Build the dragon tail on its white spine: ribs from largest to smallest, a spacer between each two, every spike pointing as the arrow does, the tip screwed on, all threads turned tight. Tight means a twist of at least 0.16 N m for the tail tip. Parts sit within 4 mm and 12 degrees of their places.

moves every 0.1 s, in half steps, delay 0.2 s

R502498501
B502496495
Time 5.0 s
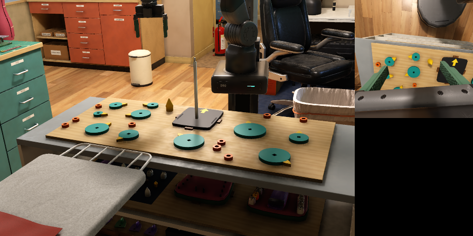C523 R465594696500600500598500478110e543499729

B508484483
B516470469
R493504498 B521458457
B523454452
B522456454
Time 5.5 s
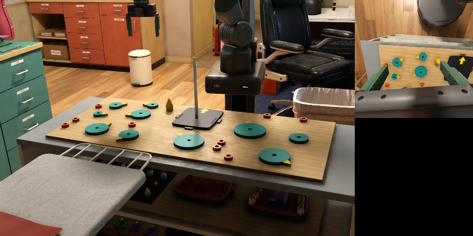C523 R449594702500600500595500470110e529499729

B518465463
B511478477
hold
hold
hold
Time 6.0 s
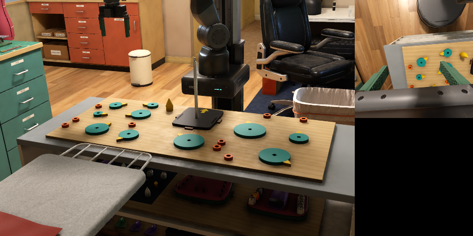C523 R425594712500600500591500459110e509499730

hold
hold
hold
hold
R509502489
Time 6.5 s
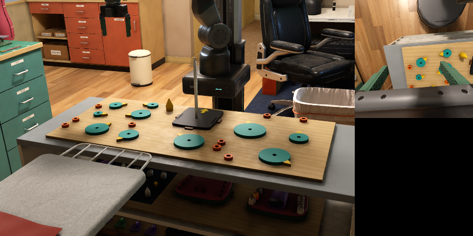C523 R426594712500600500591500460110e509499730

R519506473500498500500
R534512448501496498500
R549518427501496496500
R560522409501496496500
R566524401501494496500
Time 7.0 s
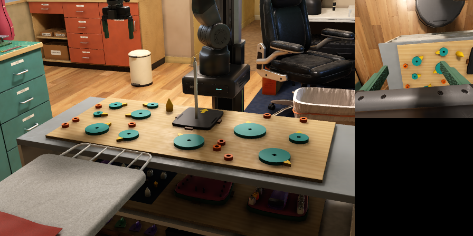C523 R432597701502600501592499462110e511499727

R569526396501494496500
R569526396499494496500
R571528397
R571528397499496498500
R571528397499494498500
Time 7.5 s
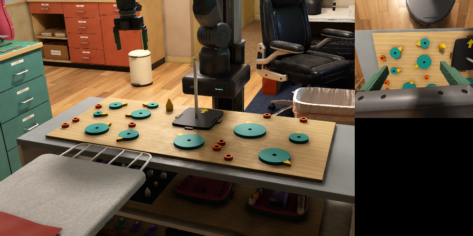C523 R449604674505600502594496466110e513500718

R572528399499494498500
R574528400499496498500
R576526400498496499500
R577526402498496501500
R581528407500496500500
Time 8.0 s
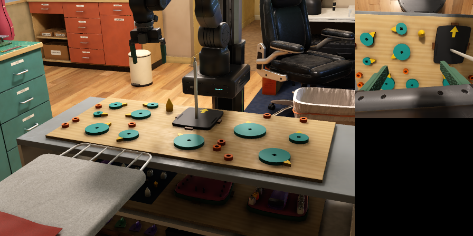C523 R468612646506600502595495470110e515503705

R584530412500494500500
R590532419498494501500
R598534431498494501500
R604536442500492500500
R610540455500492500500
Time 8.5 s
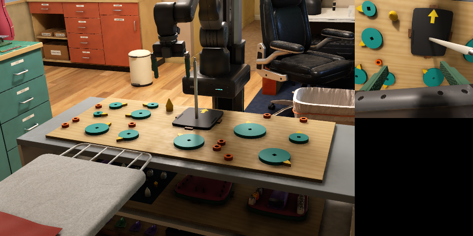C523 R491620623505600503597496475110e522509690

R612544464500492500500
R615544474498490501500
R615544478498490501500
R613546481498490501500
R613548481497490503500
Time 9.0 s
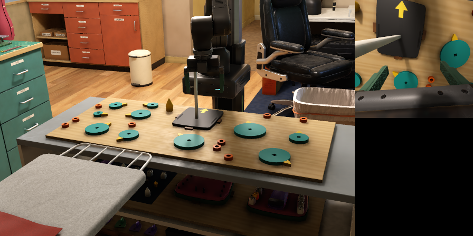C523 R521632613503600504599498483110e535514680

R609546482497490503500
R602546486496492501500
R585544491496494501500
R565538499496494501500
R539528505
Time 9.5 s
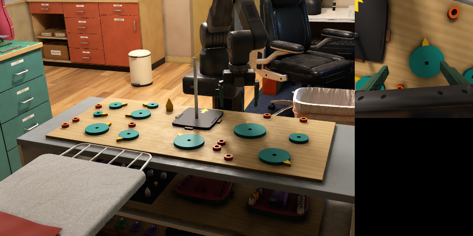C523 R549645608500600502600500491110e550521672

R517520509498498499500
R506510507
hold
hold
hold
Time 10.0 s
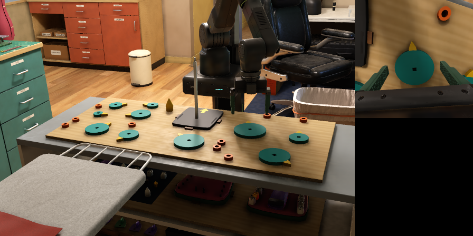C523 R555650608500600500600500493110e554523671

hold
hold
R497496503
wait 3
R500506515500500500460
R500514529500500500460
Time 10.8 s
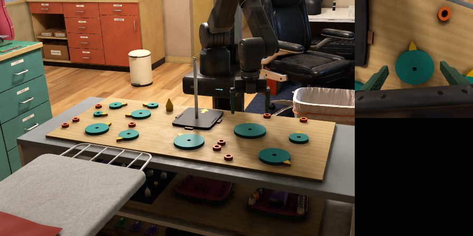C523 R555650608500600500600500493110e554523671

R500532542500500500460
R499546546
R500552534500498500460
R499544517500498500472
R498534507500500500500
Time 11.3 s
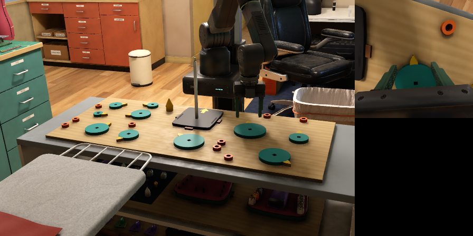C523 R555659617500600500600500494070e556525670

R499520502
R499510502
hold
hold
R500498500500500500460
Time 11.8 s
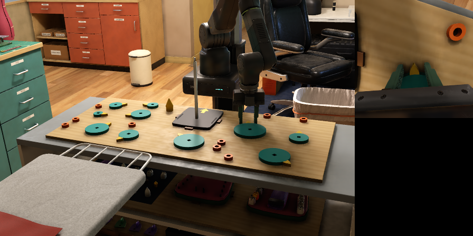C523 R555665618500600500600500494044e557528667

R500498500500500500460
R499498502500500500478
hold
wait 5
R501486502
R499468502
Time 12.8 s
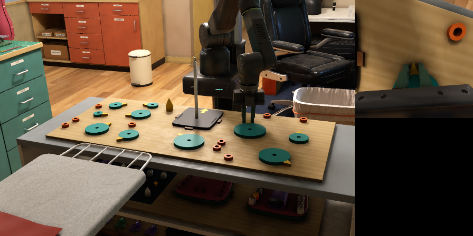C523 R555665618500600501600500494019e557528667

R491442505498502501500
R482418510500504500500
R470398519500506500500
R457390525500508500500
R452388529500510500500
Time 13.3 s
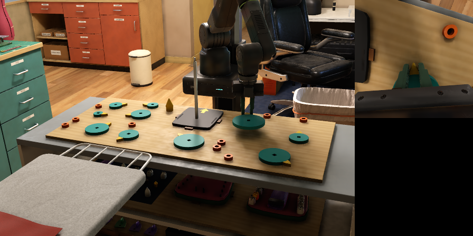C523 R553651619500600501600500492019e552517678

R452388529500512500500
R454388528500512500500
R452390529501510502500
R453394531499510502500
R455402530498512501500
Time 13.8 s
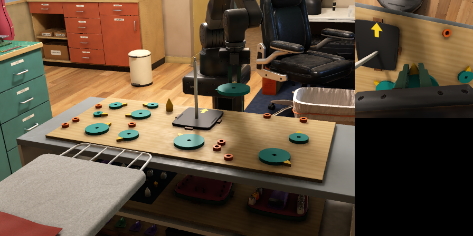C523 R541621626500600500598500482019e542504700

R461418529498510501500
R468438524499508502500
R477460520501506502500
R485476513500504500500
R492488507
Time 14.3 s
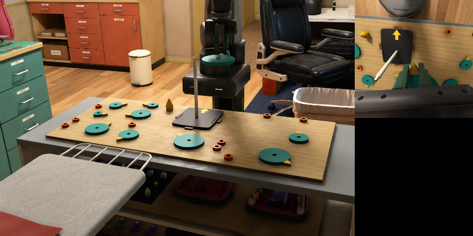C523 R530600633499600499596501473019e537498716

hold
hold
hold
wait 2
R500502500
hold
